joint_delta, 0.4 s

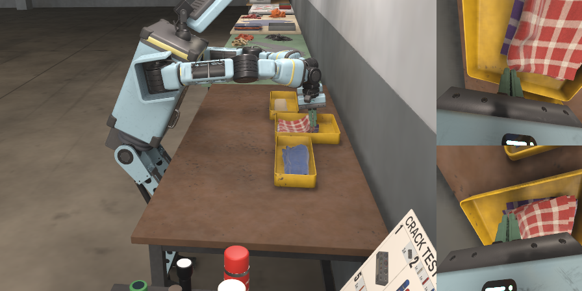R joints 125 7 -117 50 -71 71 130, 674 -102 74, 13 0 -99, -99 1 -13, 2. L joints 113 3 -88 42 82 -84 -51, 678 66 76, 13 0 -99, -99 1 -13, 2. Torso joints 417. Base. Camera 491 -1961 701, -11 92 -37, 99 11 -1

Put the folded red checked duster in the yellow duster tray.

R468471499425492486465501 L485450500388488532442499
